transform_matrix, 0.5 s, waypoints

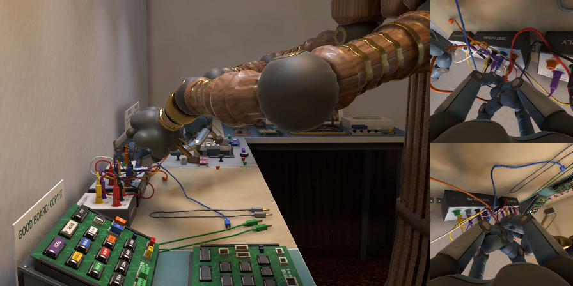R 617 -116 129, 47 66 -59, 0 67 74, 0, tips 0 21 146, 10 0 174, 0 -24 106, -10 0 174. L 716 -44 126, 56 -59 -59, -21 58 -78, 0, tips 0 -20 150, 5 0 170, 0 23 108, -19 0 179. Base. Camera 581 1174 383, -6 -98 -18, -100 6 0
right matrix: -0.883 0.002 0.469 0.617 0.350 0.668 0.657 -0.116 -0.311 0.744 -0.591 0.129; gripper: 0.000; thumb: 0.000 0.021 0.146; index: 0.010 0.000 0.174; middle: 0.000 -0.024 0.106; ring: -0.010 0.000 0.174
left matrix: -0.803 -0.209 0.559 0.716 -0.560 0.584 -0.587 -0.044 -0.204 -0.784 -0.586 0.126; gripper: 0.000; thumb: 0.000 -0.020 0.150; index: 0.005 0.000 0.170; middle: 0.000 0.023 0.108; ring: -0.019 0.000 0.179
base: 0.000 0.000 0.000

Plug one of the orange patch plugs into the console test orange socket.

right matrix: -0.884 0.001 0.467 0.603 0.349 0.667 0.659 -0.115 -0.311 0.745 -0.590 0.144; thumb: 0.000 0.026 0.140; index: 0.002 0.000 0.170; middle: 0.000 -0.024 0.108; ring: -0.002 0.000 0.169
left matrix: -0.803 -0.209 0.558 0.716 -0.560 0.584 -0.587 -0.044 -0.204 -0.784 -0.586 0.126; thumb: 0.000 -0.026 0.144; index: -0.010 0.000 0.158; middle: 0.000 0.026 0.113; ring: 0.001 0.000 0.167
base: 0.000 0.001 0.000
